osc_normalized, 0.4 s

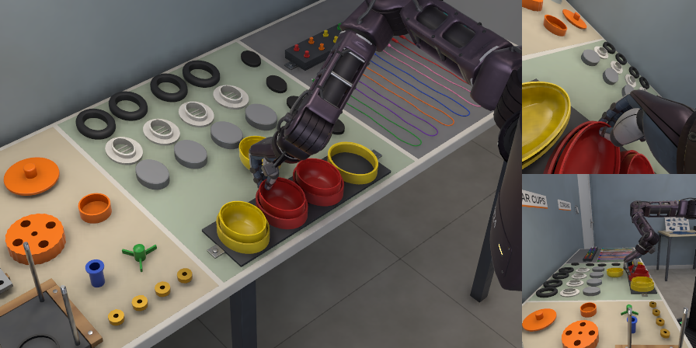R 469 -290 43, 0 0 -100, 69 -72 0, 0, tips 13 32 104, 21 43 105, 6 45 104, -9 35 47, -18 35 43. Base. Camera 372 806 1061, 7 -74 -67, -100 -9 -1

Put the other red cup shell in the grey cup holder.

[0.000, 0.001, -0.014, 0.000, 0.000, 0.000, 0.63, -0.004, -0.083, 0.015, 0.012, 0.089, 0.006, 0.003, 0.070, 0.009, -0.002, -0.005, 0.011, -0.002, -0.003, 0.013, 0.000, 0.000, 0.000]
